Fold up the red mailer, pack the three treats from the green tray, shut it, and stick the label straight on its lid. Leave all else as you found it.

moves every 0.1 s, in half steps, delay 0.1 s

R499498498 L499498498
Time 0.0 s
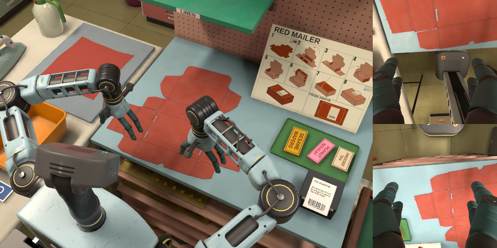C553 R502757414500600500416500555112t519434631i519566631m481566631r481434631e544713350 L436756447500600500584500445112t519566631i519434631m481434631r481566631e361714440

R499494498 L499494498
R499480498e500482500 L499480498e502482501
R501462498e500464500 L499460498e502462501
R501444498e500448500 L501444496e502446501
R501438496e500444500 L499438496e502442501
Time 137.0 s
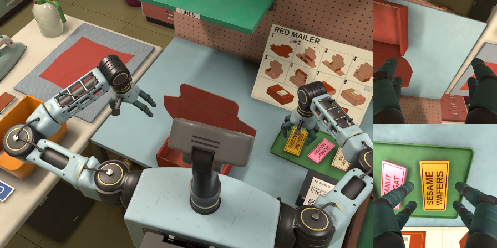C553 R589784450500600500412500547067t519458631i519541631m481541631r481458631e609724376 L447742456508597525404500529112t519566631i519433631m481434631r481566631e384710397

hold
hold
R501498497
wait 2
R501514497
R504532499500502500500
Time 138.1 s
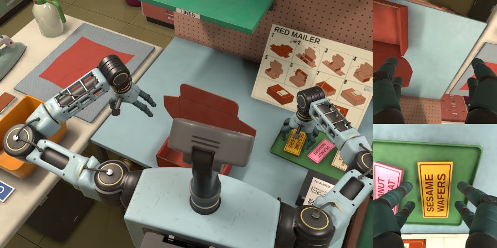C553 R590792450500600500412500548069t519457631i519543631m481543631r481457631e609727376 L447742456508597525404500529112t519566631i519433631m481434631r481566631e384710397

R501526497e495506504
hold
hold
hold
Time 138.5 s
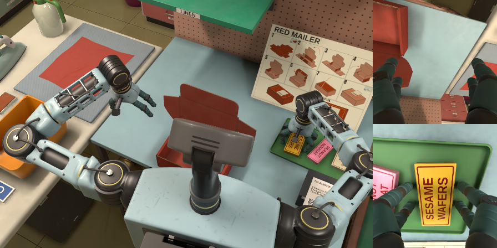C553 R590795450500600500412500548069t519457631i519543631m481543631r481457631e608728376 L447742456508597525404500529112t519566631i519433631m481434631r481566631e384710397

Rt500505500i500496500m500496500r500506501
hold
Rt500505500m500496500
Rt500505500i500495500m500495500r500505500
Rt500505500m500495500
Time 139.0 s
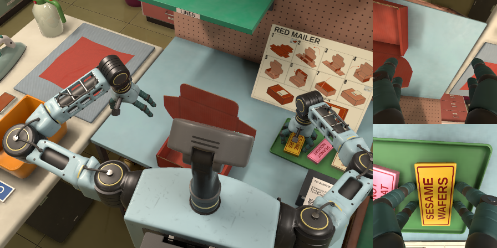C553 R590795450500600500412500548061t519462631i519540631m481540631r481461631e608728376 L447742456508597525404500529112t519566631i519433631m481434631r481566631e384710397

R499500498t500505500i500495500m500495500r500505500
Rt500505500i500495500m500495500r500505500
Rt500505500i500495500m500495500r500505500
Rt500499500i500500499m500500499r500505500
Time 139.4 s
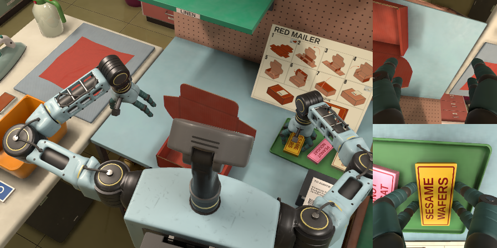C553 R590795450500600500412500548053t519467631i519537631m481536631r481465631e608728376 L447742456508597525404500529112t519566631i519433631m481434631r481566631e384710397

Rt500499500m500501500r500505500
Rt500504499i500494499m500493499r500506499
Rt500510498i500487498m500486498r500512497
Rt500513497i500481497m500481496r500518496
